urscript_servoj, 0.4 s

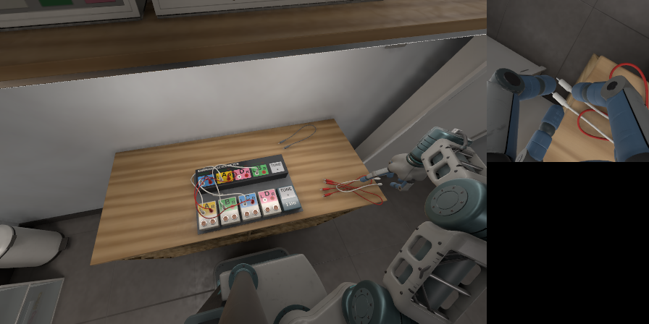R joints -17 -31 44 72 23 55 -135, 621 369 70, 24 -7 -97, -92 29 -25, 120, tips 0 -32 158, 20 0 158, 0 106 151, -20 0 158. Torso joints 520. Base. Head 78 60. Camera -46 228 695, 10 49 -87, 98 -21 0
servoj([-0.3041, -0.5371, 0.7750, 1.2487, 0.4029, 0.9639, -2.3485])
rq_move(65)
set_thumb([0.000, -0.032, 0.158])
set_index([0.020, 0.000, 0.158])
set_middle([0.000, 0.106, 0.151])
set_ring([-0.020, 0.000, 0.158])
set_torso([0.520])
set_base([0.000, 0.000, 0.0000])
set_head([1.3626, 1.0481])

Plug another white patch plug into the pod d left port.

servoj([-0.2921, -0.5531, 0.8226, 1.2878, 0.3669, 0.8769, -2.3343])
set_thumb([0.000, -0.033, 0.158])
set_ring([-0.021, 0.000, 0.158])
set_base([0.000, 0.000, 0.0005])
